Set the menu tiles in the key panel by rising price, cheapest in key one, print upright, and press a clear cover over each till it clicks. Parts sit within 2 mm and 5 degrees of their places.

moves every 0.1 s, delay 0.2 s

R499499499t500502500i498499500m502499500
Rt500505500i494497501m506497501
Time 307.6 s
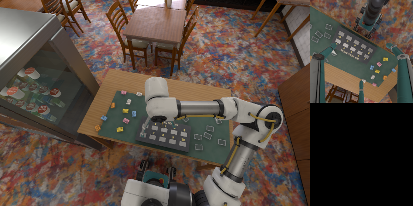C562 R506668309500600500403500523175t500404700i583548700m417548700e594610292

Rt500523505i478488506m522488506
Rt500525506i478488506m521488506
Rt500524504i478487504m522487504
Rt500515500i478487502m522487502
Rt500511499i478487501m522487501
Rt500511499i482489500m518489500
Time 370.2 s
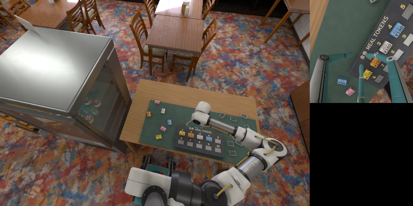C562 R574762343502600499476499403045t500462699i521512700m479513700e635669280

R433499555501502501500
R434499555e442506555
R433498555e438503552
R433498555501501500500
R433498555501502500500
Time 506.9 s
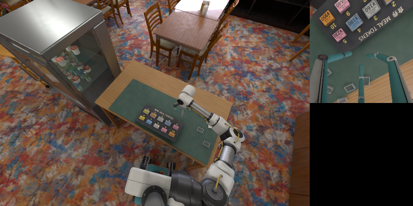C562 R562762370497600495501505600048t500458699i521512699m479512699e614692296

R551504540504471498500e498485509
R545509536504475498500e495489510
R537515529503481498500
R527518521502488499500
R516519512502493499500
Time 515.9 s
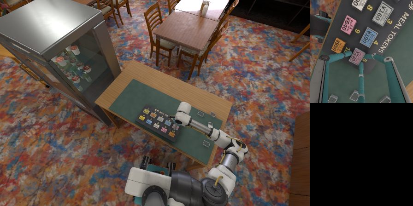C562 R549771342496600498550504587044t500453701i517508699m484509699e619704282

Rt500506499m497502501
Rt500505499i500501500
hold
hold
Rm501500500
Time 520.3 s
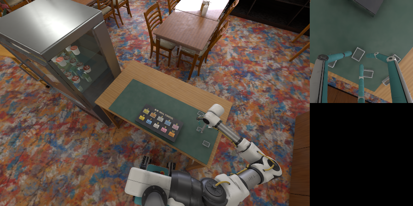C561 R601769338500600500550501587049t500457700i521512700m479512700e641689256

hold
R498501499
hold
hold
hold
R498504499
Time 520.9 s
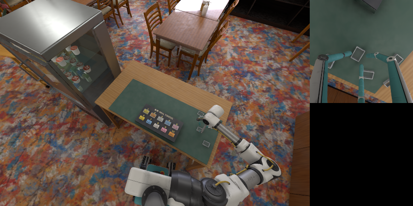C561 R602772338500600500550500587049t500457700i521512700m479512700e640690255

R497510498
R497514498
R498515498
R499512499
R499508499
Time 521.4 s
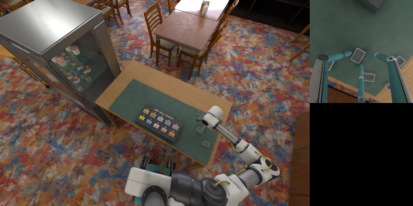C562 R601776338500600500550500587049t500457700i521512700m479512700e640692255

hold
hold
hold
hold
Rt500510500i493496500m507496500
hold
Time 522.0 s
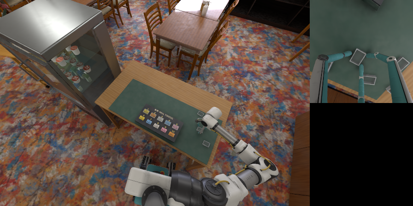C562 R601778338500600500550500587049t500457700i521512700m479512700e639693255

Rt500510500i493496500m507496500
Rt500511499i492495499m508496499
Rm508495499
Ri491493498m509493498
Ri491490496m509490496
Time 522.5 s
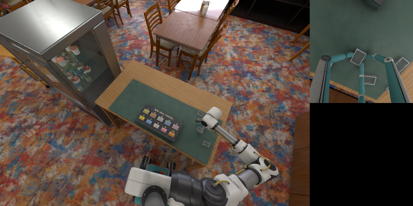C561 R601778338500600500550500587034t500465700i515510701m486510701e639693255

Ri491489496m508489496
Ri492488496m508487496
hold
hold
R498492499
R498482499
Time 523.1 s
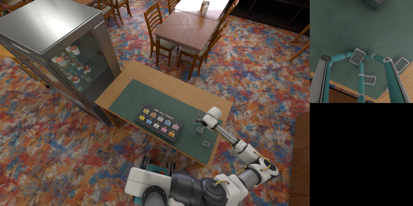C561 R601778338500600500550500587032t500463701i513507700m487507700e639693255

R497469500
R495460500
R492463500
R490472501
R491484501
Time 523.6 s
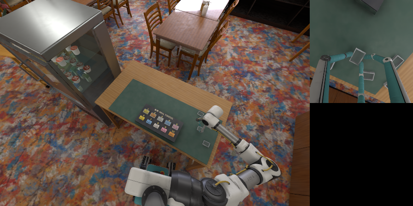C561 R601771338500600500550500587032t500462701i513507700m487507700e640690255

hold
R497496499
hold
hold
hold
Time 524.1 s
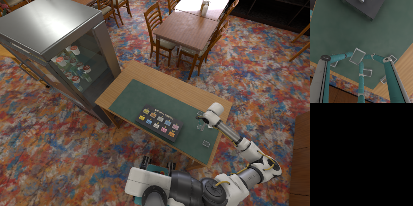C562 R598764338500600500550500587032t500462701i513507700m487507700e640689257

R494496501
R487493502
R472493505e494503514
R458495508e489507523
R442498511500501501500
R431499513
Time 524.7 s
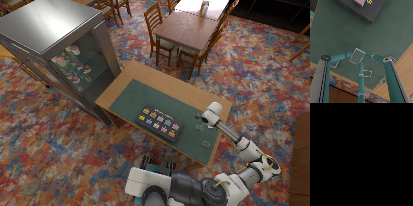C561 R593762339500600500550500587032t500462701i513507700m487507700e638690261

R424499515
R421498515
R421498515
R421498515500500501500e457516546
R421499515e454513545
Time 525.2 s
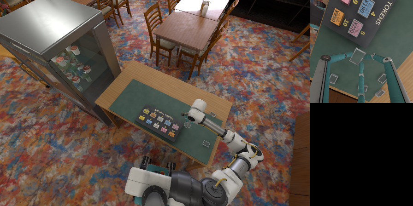C562 R566762345499600500551501586032t500462701i513507700m487507700e625698279

R421499515
R421499515
R421499514500500501500
R422499514
R422498515
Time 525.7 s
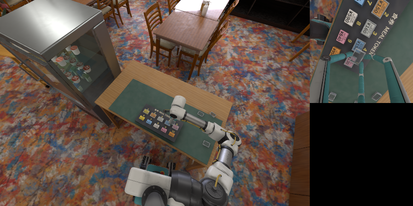C562 R538762350498600499551501586032t500462701i513506700m487507700e609702294

R422498515e438500531
R422498515500501501500e437497528
R426499513e439495524
R431500512
R439501511501500501500
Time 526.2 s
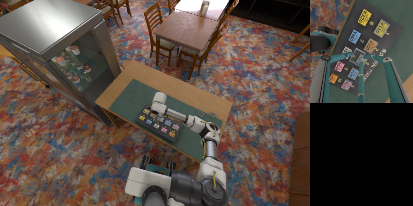C562 R505762357498600498551503586032t500462701i513506700m487507700e579703310

R448503509
R458505507
R468507505
R480508503
R490508501
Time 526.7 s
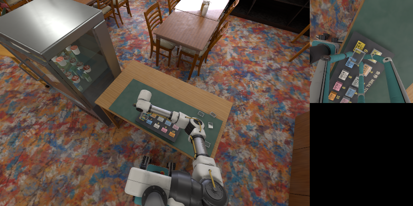C562 R484763361497600498551503586032t500462701i513506700m487507700e564702313

R496506500
hold
hold
hold
hold
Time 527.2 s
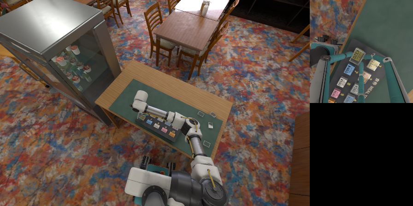C562 R480766362497600499551503586032t500462701i513506700m487507700e559703313

R496501499502500496500
R493503498503501491500
R492504497504501489500
R494504497504500490500
R498503499
R502503500501500497500
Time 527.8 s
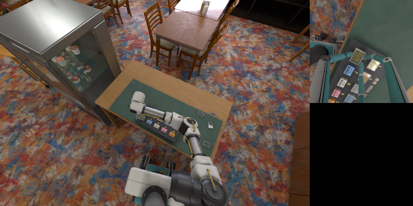C562 R479767362505600502552496585032t500462701i513506700m487507700e553701314

R504503501499500502500
R504504501497500507500
R503506500496500510500
R502507500496500510500
R501505500497500507500
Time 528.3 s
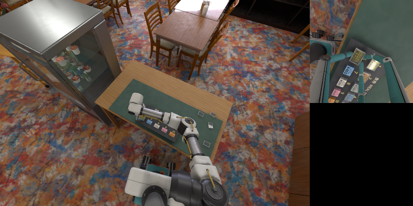C562 R480769362504600502552496586032t500462701i513506700m487507700e556703313

hold
R499500500499500502500
R499500499
hold
hold
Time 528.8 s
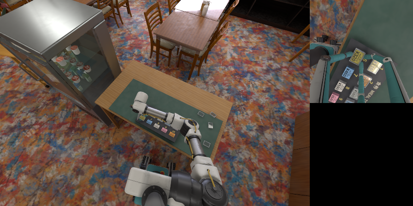C562 R479771362496600498552504586032t500462701i513506700m487507700e558704313

hold
hold
R499500499
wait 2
Rt500490500i506503500m494503500
Ri505503499m495503499
Rt500489500
R499500499t500497500i506504500m494504500
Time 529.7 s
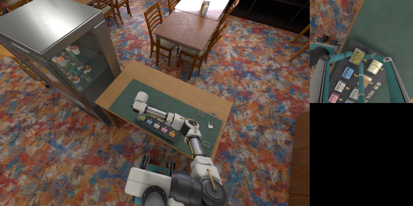C562 R479771362496600498552504586042t500455701i516508700m484508700e558705312

Rt500503499i504503500e500496502
Rt500506499m497502500
hold
hold
hold
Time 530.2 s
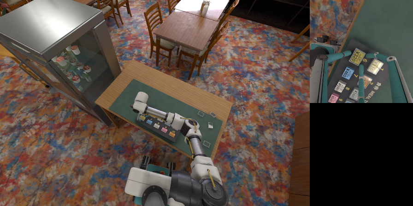C562 R479771362496600498552504586049t500456700i521512699m478512699e558704313

hold
R499499499
hold
R499498499
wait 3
R500491500499500500500
R499483500498499500500
R497482496496499501500
R493487491494498502500
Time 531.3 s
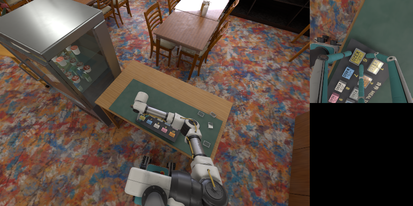C562 R480770362496600497552504585049t500457700i521512699m479512699e559703313

R490494485
R488501482495499501500
R490507485
R494511491
R497514496
